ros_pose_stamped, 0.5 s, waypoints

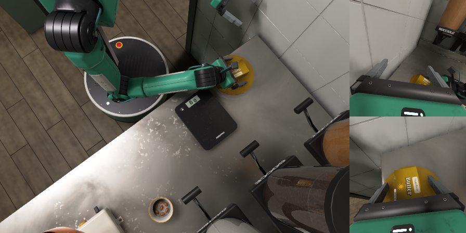R 609 -144 23, 65 45 -61, 57 -82 0, 110. L 586 12 208, 88 -41 -24, -40 -91 6, 110. Camera 404 -586 1072, -2 20 -98, 99 13 0
right_pose: {position: {x: 0.6087, y: -0.1441, z: 0.0234}, orientation: {x: -0.855, y: -0.270, z: -0.424, w: 0.132}}
right_gripper: {position: 0.1100}
left_pose: {position: {x: 0.5860, y: 0.0119, z: 0.2082}, orientation: {x: 0.774, y: -0.143, z: 0.598, w: 0.153}}
left_gripper: {position: 0.1100}

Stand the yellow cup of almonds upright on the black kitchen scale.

right_pose: {position: {x: 0.5439, y: -0.2009, z: 0.0758}, orientation: {x: -0.858, y: -0.258, z: -0.425, w: 0.127}}
left_pose: {position: {x: 0.5857, y: 0.0118, z: 0.2084}, orientation: {x: 0.774, y: -0.144, z: 0.598, w: 0.153}}
